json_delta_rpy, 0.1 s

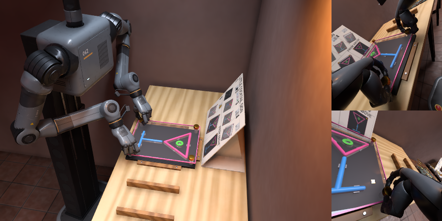R 283 -63 38, 0 2 -100, 88 -47 -1, 9, tips 17 28 107, 25 63 108, 6 44 73, -13 40 65. L 241 158 37, 0 1 -100, -90 43 1, 9, tips 17 -28 107, 25 -63 108, 6 -44 69, -13 -41 61. Base. Camera 798 -937 1006, -29 75 -59, 93 37 1

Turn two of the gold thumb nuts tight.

{"right": {"position": {"x": -0.8, "y": 0.4, "z": 0.3}, "rotation": {"roll": -0.1, "pitch": -0.1, "yaw": -7.0}, "grip": 0.00, "thumb": {"thumb_x": -0.8, "thumb_y": -3.7, "thumb_z": 1.8}, "index": {"index_x": 0.3, "index_y": 3.6, "index_z": 1.8}}, "left": {"rotation": {"roll": -0.1, "pitch": 0.0, "yaw": -7.0}, "grip": 0.00, "thumb": {"thumb_x": -0.5, "thumb_y": 4.1, "thumb_z": 1.5}, "index": {"index_x": 0.2, "index_y": -3.3, "index_z": 2.3}}}
